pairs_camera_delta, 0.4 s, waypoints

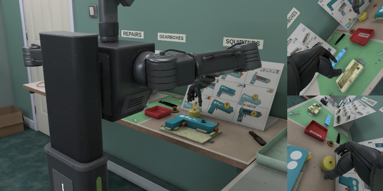R 242 31 1405, 1 96 28, -45 -25 86, 71, tips 12 -3 105, 18 81 106, 4 81 105, -11 82 102, -23 79 90. L -127 -51 1512, 0 96 29, -84 16 -52, 13, tips 13 -21 104, 13 -58 105, 6 -36 62, -9 -33 55, -18 -33 50. Base. Camera 1323, -1 -96 -29

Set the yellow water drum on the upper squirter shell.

R: position x=+2 y=+7 z=+19 rotation rx=+0.6 ry=-10.8 rz=-3.2 thumb thumb_x=+0 thumb_y=+0 thumb_z=+0 index index_x=+0 index_y=+0 index_z=+0 middle middle_x=+0 middle_y=+0 middle_z=+0 ring ring_x=+0 ring_y=+0 ring_z=+0 little little_x=-1 little_y=+3 little_z=-1 | L: position x=+0 y=+0 z=+0 grip=+1 index index_x=+0 index_y=+0 index_z=+0 middle middle_x=+0 middle_y=+0 middle_z=+0 ring ring_x=+0 ring_y=+0 ring_z=+0 little little_x=+0 little_y=+0 little_z=+0 | base forward=+0 left=+0 turn_left=+0.0
